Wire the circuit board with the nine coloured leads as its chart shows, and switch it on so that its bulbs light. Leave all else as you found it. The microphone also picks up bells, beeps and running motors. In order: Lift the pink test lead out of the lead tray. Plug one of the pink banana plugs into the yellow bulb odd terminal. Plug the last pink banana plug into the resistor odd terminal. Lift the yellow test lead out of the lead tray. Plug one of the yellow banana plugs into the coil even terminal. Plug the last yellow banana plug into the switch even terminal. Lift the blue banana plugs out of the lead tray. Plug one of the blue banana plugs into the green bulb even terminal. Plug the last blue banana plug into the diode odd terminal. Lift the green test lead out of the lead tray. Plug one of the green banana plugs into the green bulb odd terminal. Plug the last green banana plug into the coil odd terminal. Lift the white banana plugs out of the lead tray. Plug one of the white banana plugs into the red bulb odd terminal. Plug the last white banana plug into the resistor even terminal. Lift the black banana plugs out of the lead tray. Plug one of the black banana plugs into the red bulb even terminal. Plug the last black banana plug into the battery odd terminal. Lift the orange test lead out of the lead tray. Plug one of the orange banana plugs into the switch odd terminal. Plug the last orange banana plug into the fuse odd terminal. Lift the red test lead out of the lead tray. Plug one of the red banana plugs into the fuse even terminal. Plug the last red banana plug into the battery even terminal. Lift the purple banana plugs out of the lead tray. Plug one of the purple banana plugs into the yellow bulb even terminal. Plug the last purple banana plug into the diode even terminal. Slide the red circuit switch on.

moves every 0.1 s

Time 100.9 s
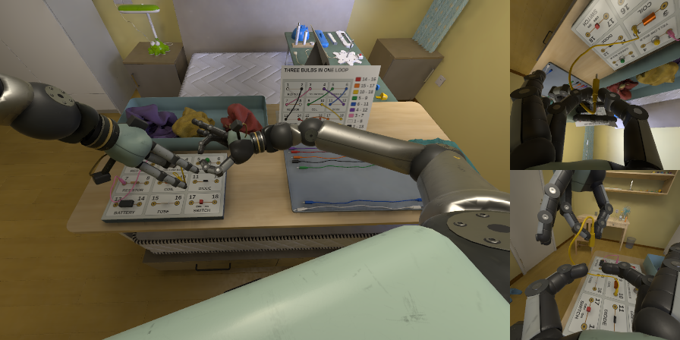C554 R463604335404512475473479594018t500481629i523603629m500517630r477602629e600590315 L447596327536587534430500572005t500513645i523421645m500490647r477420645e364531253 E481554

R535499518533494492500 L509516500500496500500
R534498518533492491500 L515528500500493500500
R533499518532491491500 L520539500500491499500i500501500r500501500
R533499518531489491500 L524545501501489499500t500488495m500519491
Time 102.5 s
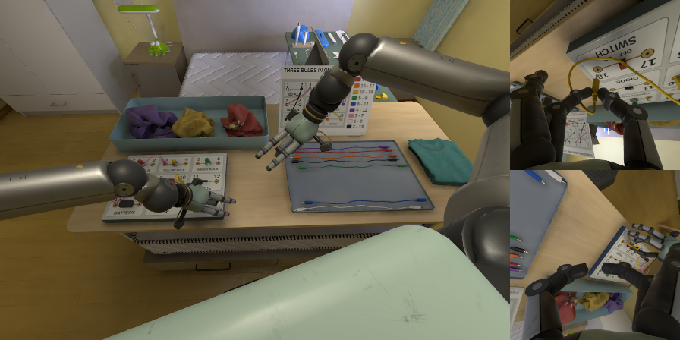C554 R522620347462591486437463432018t500481629i523603629m500517630r477602629e612552317 L462649328528586542415501553005t500512645i523424645m500490647r477423646e375560273 E481554

R532519490516469487500e499479501
R531520489513470487500e494480502
R528521490510472487500e494480504
R525525489508477489500e495489503
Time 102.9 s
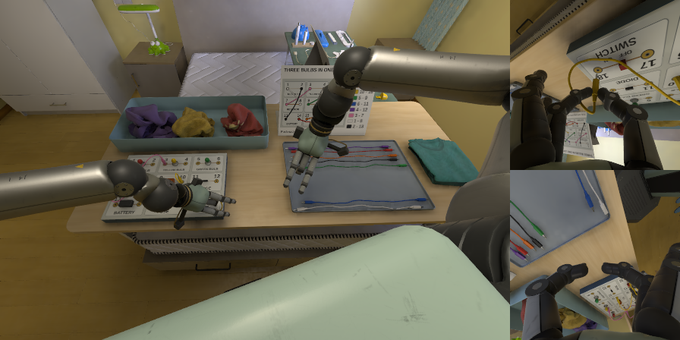C554 R536629343484598491468486406018t500481629i523603629m500517630r477602629e611543317 L462649328528586542415501552005t500512645i523423646m500490647r477423646e375560273 E481554

R522531487506481491500e496501503
R519538484504486493500e497509503
R516541483503490494500e499513503
R514539484502492495500
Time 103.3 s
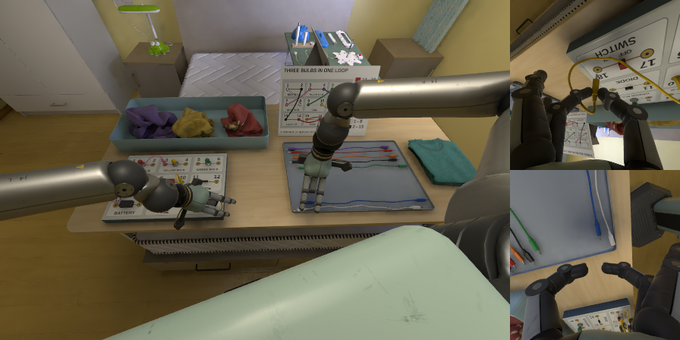C554 R545647337496600494487494401018t500481629i523603629m500517630r477602629e611546318 L462649328527586542415501552005t500512645i523423646m500490647r477423646e375560273 E481554

R512535485501492496500
R509526489501494498500
R506518492501496499500
R503508495
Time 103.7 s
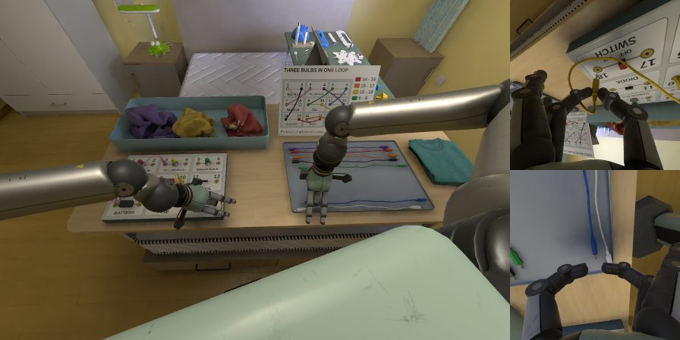C554 R548657333500600495495495400018t500481629i523603629m500517630r477602629e611551318 L462649328527586542415501553005t500512645i523423646m500490647r477423646e375560273 E481554

R501502497
hold
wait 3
R499499499 L499499499
R498498499 L498499498
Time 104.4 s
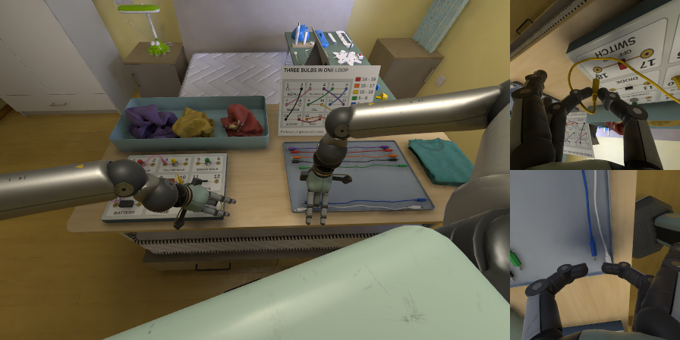C554 R548657333499600495495495400018t500481629i523603629m500517630r477602629e611551318 L462649328527586542415501552005t500512645i523423646m500490647r477423646e375560273 E481554

hold
R499499499
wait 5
L500499499
hold
hold
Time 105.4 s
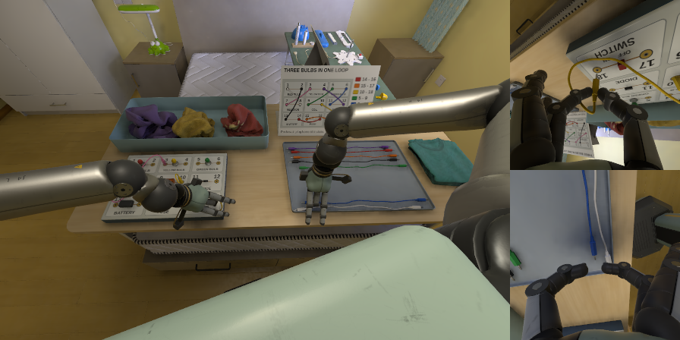C554 R548657333499600495495495400018t500481629i523603629m500517630r477602629e611551318 L462649328527586542415501552005t500512645i523423646m500490647r477423646e374560273 E481554

hold
hold
L499504501500500498500
L499508502499500497500
L500508502
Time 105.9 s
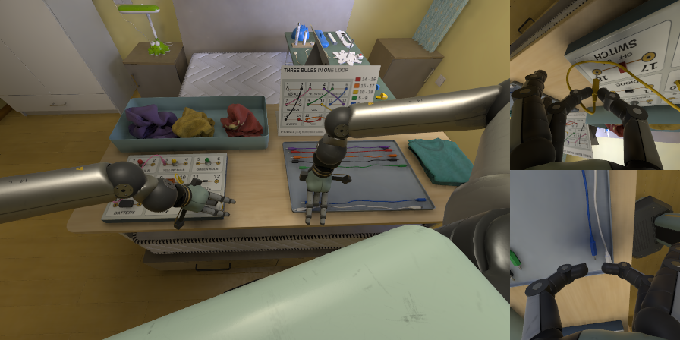C554 R548657333499600495495495400018t500481629i523603629m500517630r477602629e611551318 L462651328530586542415504553005t500512645i523423646m500490647r477423646e374561272 E481554

L501505502500500499500
L501504502
L501504501
L501505500
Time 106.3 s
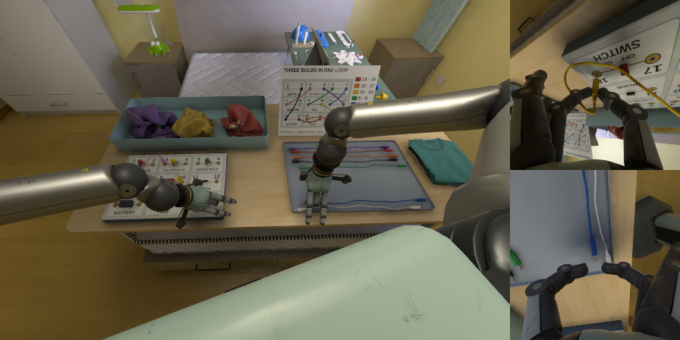C554 R548657333499600495495495400018t500481629i523603629m500517630r477602629e611551318 L462653330530586542415504553005t500512645i523423646m500490647r477423646e374563272 E481554

L500506499
Lt500488495m500519491
R499499499500500499500 Lt500486493i500499499m500523488
Lt500483492m500526486
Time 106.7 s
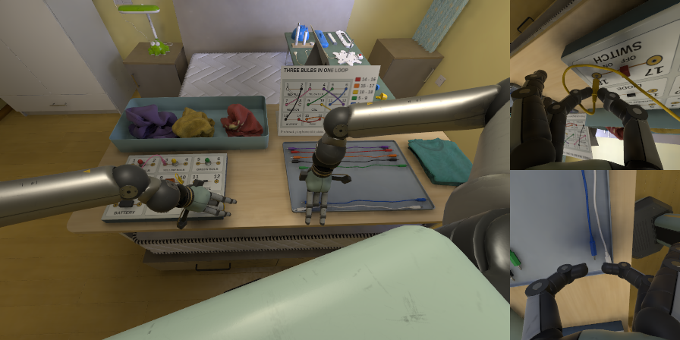C554 R548657333500600495495495400018t500481629i523603629m500517630r477602629e610551319 L462654330530586542415504552004t500512644i523423645m500490647r477423646e375564273 E481554

Lt500481491m500529484
R500499499 Lt500480490m500532481
L499501498t500478488m500535478
L499503498
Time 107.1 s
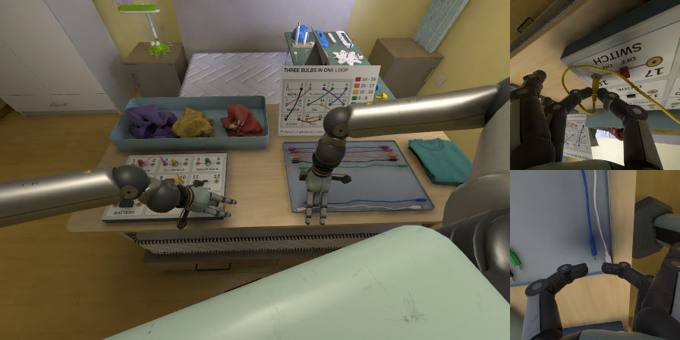C554 R548657333500600495495495400018t500481629i523603629m500517630r477602629e610551319 L462654330530586542415504552004t500511644i523422645m500490647r477423646e375564272 E481554

L499505498t500478488
L499508498
L498511497
L498512497
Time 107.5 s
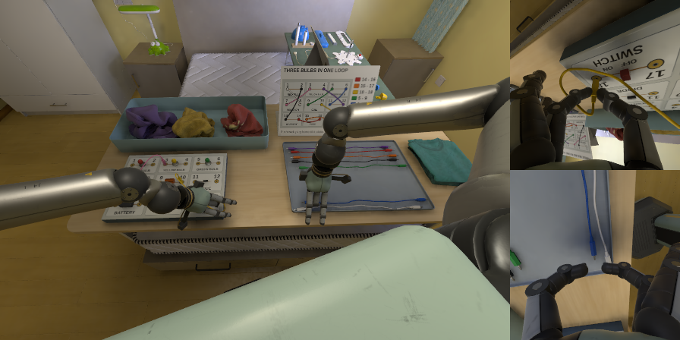C554 R548657333500600495495495400018t500481629i523603629m500517630r477602629e610551319 L462656330531585542415504552003t500511644i523422645m500489646r477423646e374565272 E481554

L498514497
hold
hold
R500505500 L499508498m500534479r500499499
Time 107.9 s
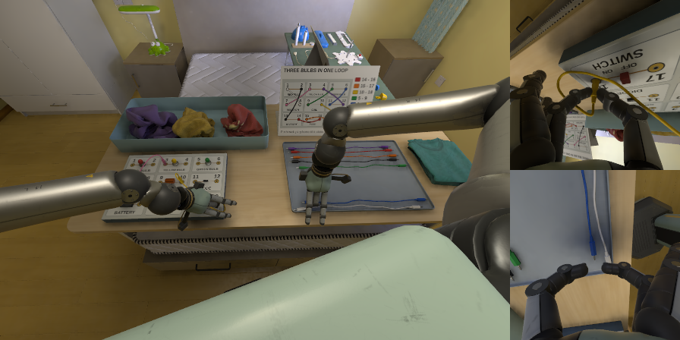C554 R548657333500600495495495400018t500481629i523603629m500517630r477602629e610551319 L462657330531585543415504552003t500511644i523422645m500489646r477423646e374566272 E481554

R500511501500501500500 L499505498t500487493i500494497m500525486r500493496
R500519501500502500500 L499501498t500503499i500486492m500504496r500483490
R500523501 L500494499t500513501i500481489m500489500r500482489
R500521500501501501500 L500483499t500515502i500485490m500486501r500483489
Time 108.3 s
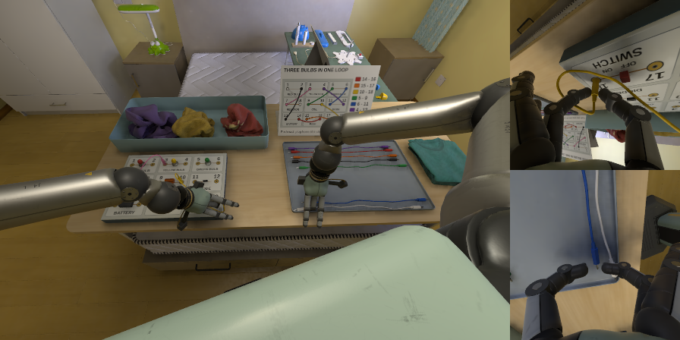C554 R548666333500600495493495400018t500481629i523603629m500517630r477602629e609555320 L462655329530586542415504552014t500517644i523406636m500485645r477407636e375565272 E481554

R499516499 L499470497t500514501i500489492m500485501r500488491e498480501
R500510498 L498462494t500507501i500493494m500488501e494474499
R500506498 L497459493t500502500e495474497
L497466494e494479497
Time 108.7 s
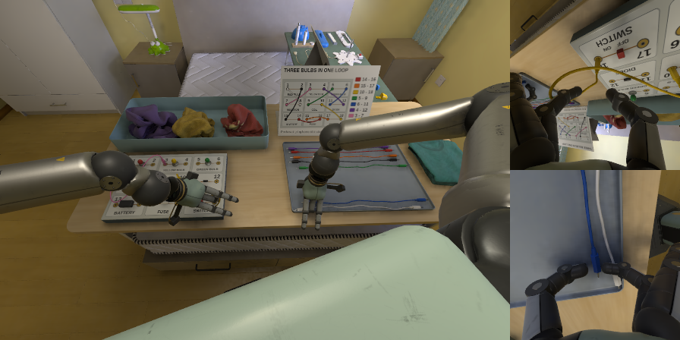C554 R548671333499600496492496400018t500481629i523603629m500517630r477602629e608557320 L461640328530586542415504552037t500526645i523398630m500472647r477398630e372556271 E481554

R499500500 L498475496e497485498
R500499502 L498488497m500503500e498493499
R500499505 Lm500505500e500497500
R500499506
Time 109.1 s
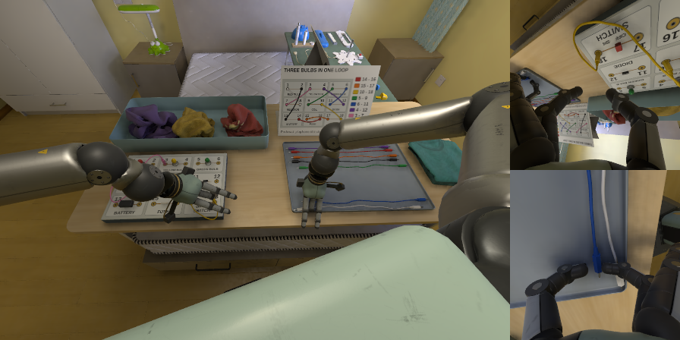C554 R548671335499600496492496400018t500481629i523603629m500517630r477602629e608557321 L460635327530586542415504552034t500526645i523398629m500474647r477399630e372552270 E481554

R499499506
R499501506
R499501505 L500499499
R500500503
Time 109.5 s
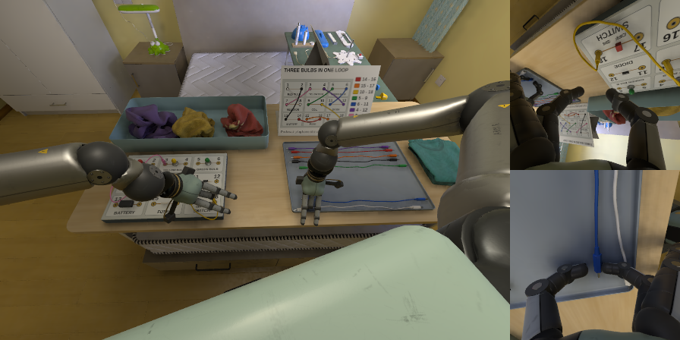C554 R548671338499600496492496400018t500481629i523603629m500517630r477602629e607557321 L461635327530586542415504552033t500526645i523398629m500476647r477399630e372552270 E481554

hold
hold
hold
hold
R499500496t500504500m500497500 L497491495t500497500m500504500
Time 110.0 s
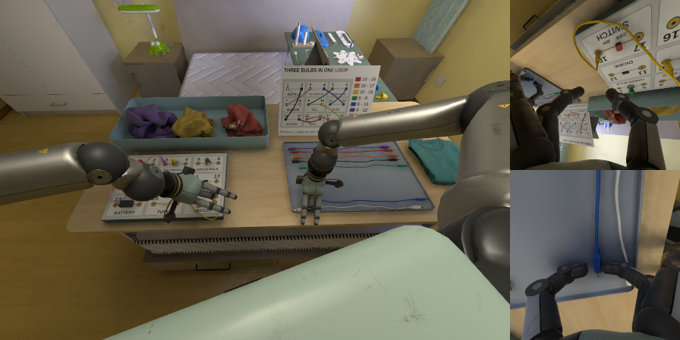C554 R548671338499600496492496400018t500481629i523603629m500517630r477602629e607557321 L461635327530586542415504552032t500526645i523398629m500476647r477399630e372552271 E481554

R498501495t500505500m500495500 L493482494500502500500m500504499r500499499
R499500496 L486475502500506500500t500490497i500504503m500515495r500501501
Rt500504500m500495500 L479474515500511501500t500498500i500499500m500502500r500499499
Rt500503500m500495500 L472480534500518502500t500496499i500499500m500505499
